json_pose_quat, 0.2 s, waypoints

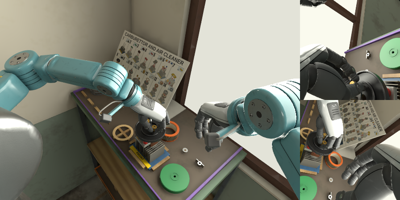R 477 -239 266, 0 0 -100, 76 65 0, 22, tips 15 28 125, 24 65 125, 7 66 126. L 521 -74 166, 24 5 -97, -38 92 -4, 4, tips 23 -40 122, 24 -58 124, 5 -59 124. Base. Camera 160 -263 620, 67 38 -64, 52 -85 4
{"right": {"position": [0.477, -0.239, 0.266], "rotation": [0.001, 0.415, 0.910, -0.001], "gripper": 0.022, "thumb": [0.015, 0.028, 0.125], "index": [0.024, 0.065, 0.125], "middle": [0.007, 0.066, 0.126]}, "left": {"position": [0.521, -0.074, 0.166], "rotation": [0.123, -0.195, 0.973, 0.002], "gripper": 0.004, "thumb": [0.023, -0.040, 0.122], "index": [0.024, -0.058, 0.124], "middle": [0.005, -0.059, 0.124]}, "base": [0.000, 0.000, 0.000]}

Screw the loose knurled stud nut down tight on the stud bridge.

{"right": {"position": [0.478, -0.239, 0.265], "gripper": 0.023}, "left": {"position": [0.522, -0.074, 0.166], "rotation": [0.120, -0.393, 0.911, 0.027], "gripper": 0.005, "thumb": [0.022, -0.040, 0.122], "index": [0.024, -0.060, 0.124], "middle": [0.004, -0.061, 0.124]}}
